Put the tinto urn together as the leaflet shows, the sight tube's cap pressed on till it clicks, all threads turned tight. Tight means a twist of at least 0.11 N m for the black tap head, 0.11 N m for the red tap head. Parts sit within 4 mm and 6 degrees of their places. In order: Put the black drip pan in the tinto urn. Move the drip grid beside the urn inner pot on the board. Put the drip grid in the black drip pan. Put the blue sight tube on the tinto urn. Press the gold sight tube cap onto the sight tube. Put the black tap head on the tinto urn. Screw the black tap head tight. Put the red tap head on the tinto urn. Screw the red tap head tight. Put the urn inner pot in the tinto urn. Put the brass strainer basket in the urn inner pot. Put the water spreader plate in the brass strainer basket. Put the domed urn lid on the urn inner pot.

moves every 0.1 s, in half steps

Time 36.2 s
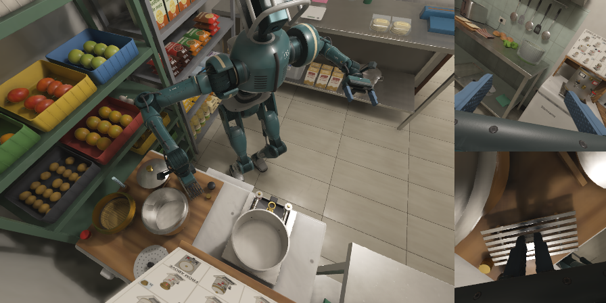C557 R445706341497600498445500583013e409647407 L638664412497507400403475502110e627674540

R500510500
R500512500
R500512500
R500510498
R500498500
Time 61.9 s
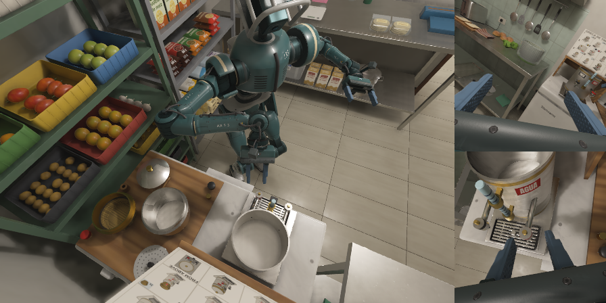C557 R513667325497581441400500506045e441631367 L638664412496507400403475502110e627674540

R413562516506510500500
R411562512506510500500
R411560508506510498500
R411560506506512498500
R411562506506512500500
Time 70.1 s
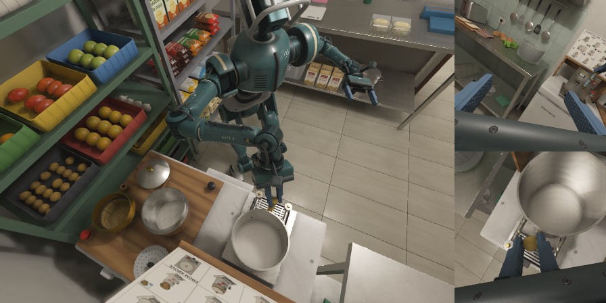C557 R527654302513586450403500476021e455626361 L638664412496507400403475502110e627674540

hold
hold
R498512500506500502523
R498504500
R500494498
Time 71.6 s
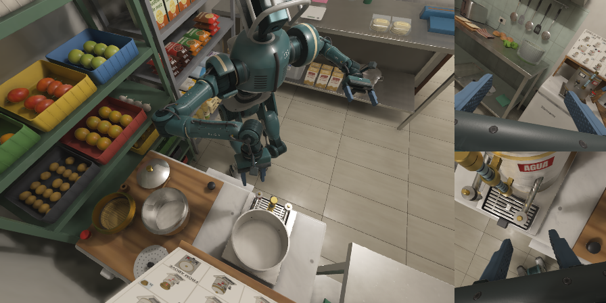C557 R511670327506596472402500479056e440630367 L638664412496507400403475502110e627674540

R415564540520502503500
R412562534520502503500
R410560528520504505500
R408558526518504505500
R408556522518502503500
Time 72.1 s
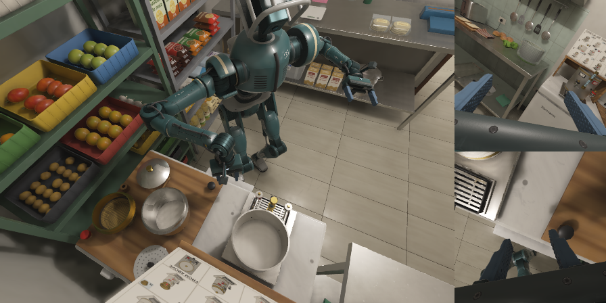C557 R487687335502599488402500482056e424637380 L638664412496507400403475502110e627674540

R410552520518502503500
R417548516518502503500
R435538512514502503500
R455526507508502503500
R478512505
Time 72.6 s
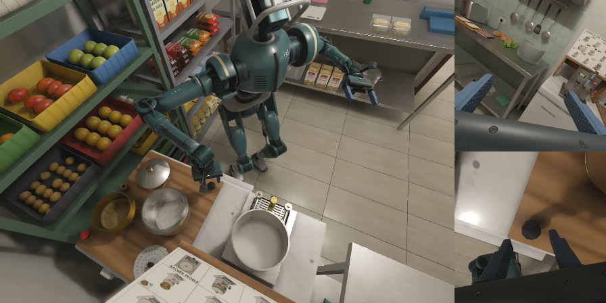C557 R470697339500600500401500484056e416639390 L638664412496507400403475502110e627674540

R492504501
R500500500
hold
hold
R502504500500506500500
R502510498500512500500
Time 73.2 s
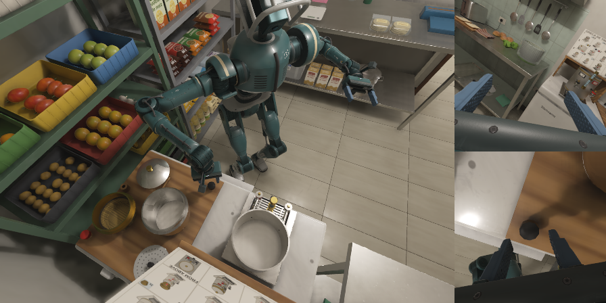C557 R470697339500600500401500486056e416639391 L638664412497507400403475502110e627674540

R502516498502518500500
R502518498500522500500
R502524500500520500500
R502530500500516500500
R500532500
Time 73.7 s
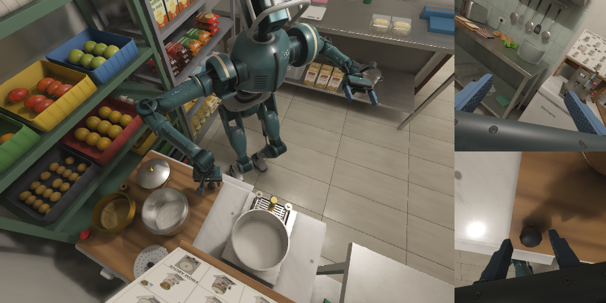C557 R470704338500600501400500502056e417640390 L638664412497507400403475502110e627674540

R500528500
R500516500
R500506500
hold
R500500500500500500466
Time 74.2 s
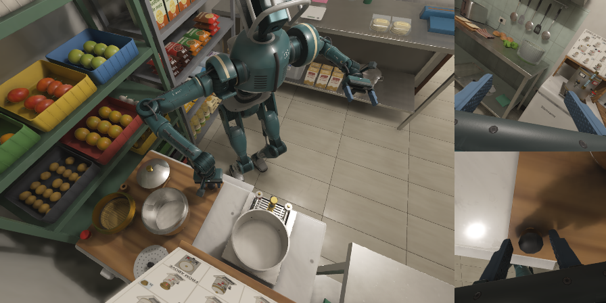C557 R470707338500600501400500503056e417640390 L638664412497507400403475502110e627674540

hold
hold
hold
hold
hold
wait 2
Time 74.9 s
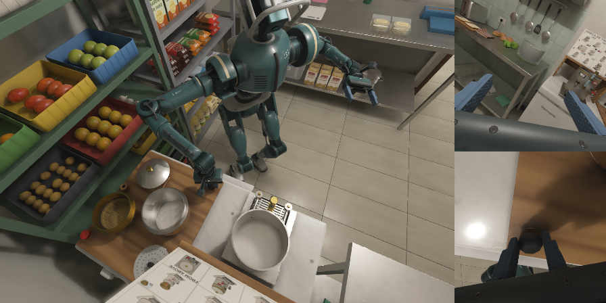C557 R470707338500600501400500503035e417640390 L638664412497507400403475502110e627674540

R504478500
R510454501500498500500
R534440500500494500500
R562436500500490500500
R580438501500486502500
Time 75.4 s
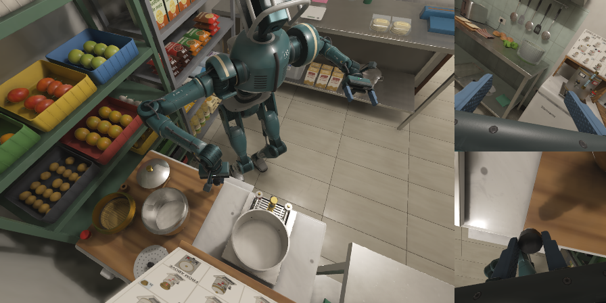C557 R479694338500600500400500497035e419639386 L638664412497507400403475502110e627674540

R586440500500484500500e548482445
R588442496500482500500e556476442
R587444490502484500500e562476442
R589446482502484500500e572478441
R590446478500484500500e574476447
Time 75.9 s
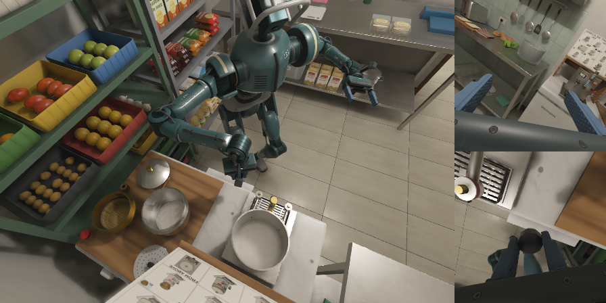C557 R503678336499600501402500482035e435634370 L638664412497507400403475502110e627674540

R588448474500484498500e579474451
R588450470500484498500e583472457
R589456464500482500500
R587460458500482500500
R584470447500482500500
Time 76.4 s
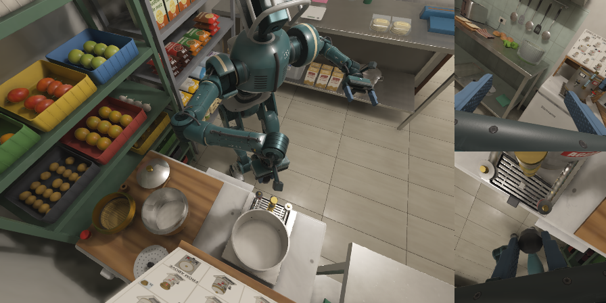C557 R524667328499600502405500468035e458627359 L638664412497507400403475502110e627674540

R580482437498482498500
R569498430498482498500
R555508428498484500500
R536514440498488500500
R521514457498492500500
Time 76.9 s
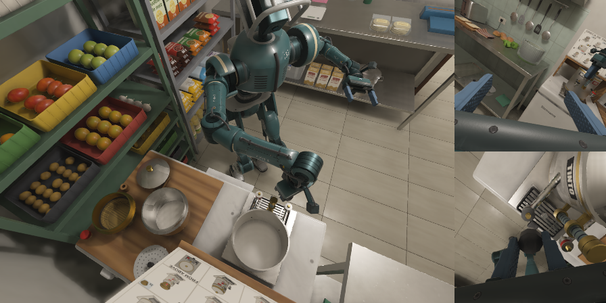C557 R541666310499600501411500454035e483626356 L638664412497507400403475502110e627674540

R508510476e522496501
R501504490
hold
hold
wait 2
R500502498
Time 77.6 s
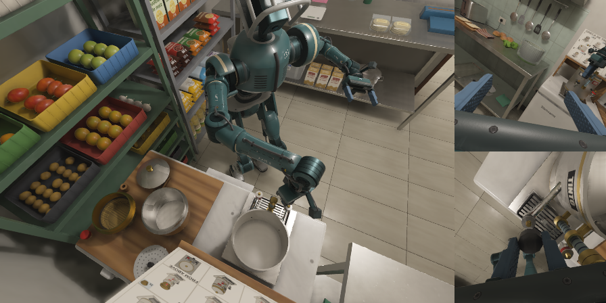C557 R542667308499600501412500453035e486626356 L638664412497507400403475502110e627674540

R502504496
R505506492
R505508492
R505508492
R505506492
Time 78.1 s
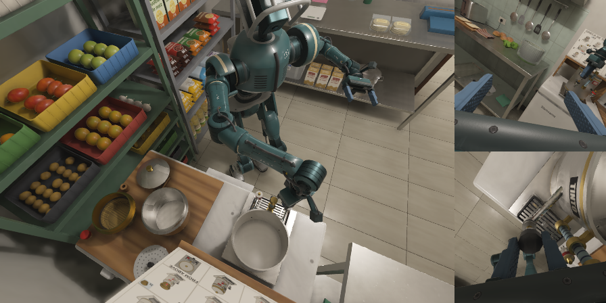C557 R543669306499600501412500453035e488627356 L638664412497507400403475502110e627674540

R505506492
R502510494
R500512498
R500512500
R500510500
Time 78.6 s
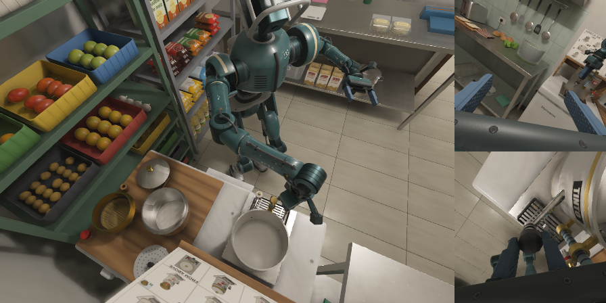C557 R543671305499600501412500453035e489628356 L638664412497507400403475502110e627674540

R500512500
R500510500
R500500498
hold
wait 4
R500500498500546500500
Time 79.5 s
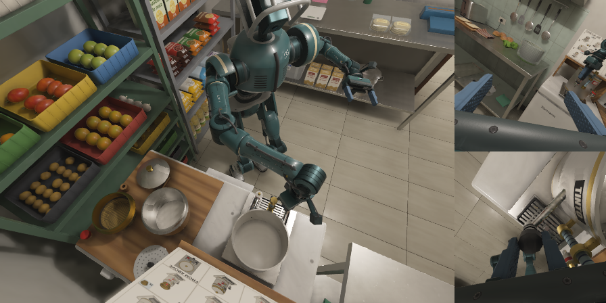C557 R543672306499600501412500453035e489628356 L638664412497507400403475502110e627674540

R500500498500592502500
R500500498498612502500
R500500498498614502500e498494500
R500500498498618504500
R502500498498618506500
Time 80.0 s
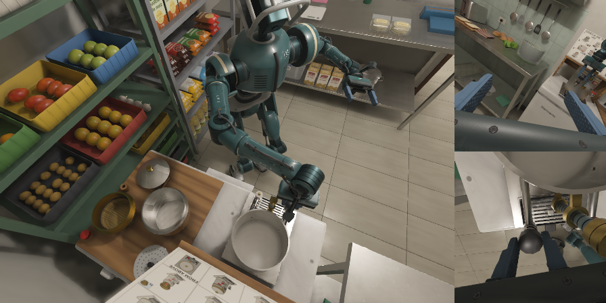C557 R543672306501600501406500534035e488628355 L638664412497507400403475502110e627674540

R502500498500614506500
R502500498500616504500e508492501
R502500498500616504500
R502500498502616504500
R502500498502614504500
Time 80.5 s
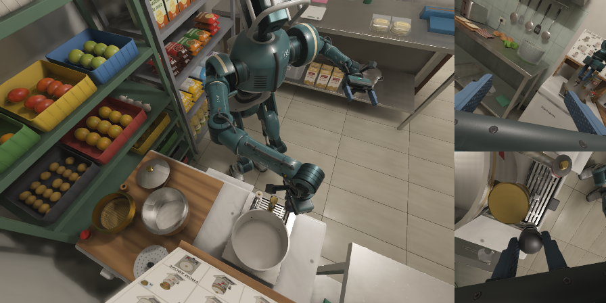C557 R543672306500600500492500600035e488628356 L638664412497507400403475502110e627674540

R502500496500616502500e506496500
R502500496500616502500
R502500496500618502500
R502500496498616504500e504494502
R502500496498614504500
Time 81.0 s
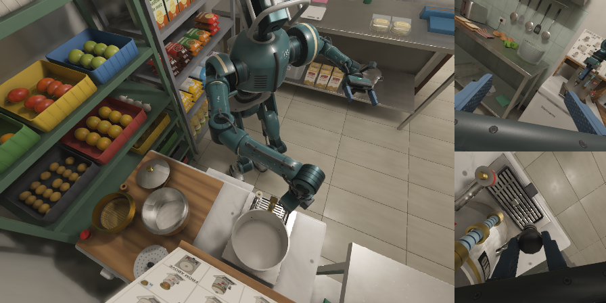C557 R543672306500600502576499565035e489627356 L638664412497507400403475502110e627674540

R502500496498616504500
R502500496498616504500
R502500494498616506500e504492504
R500500496497616508500
R500500496497616508500
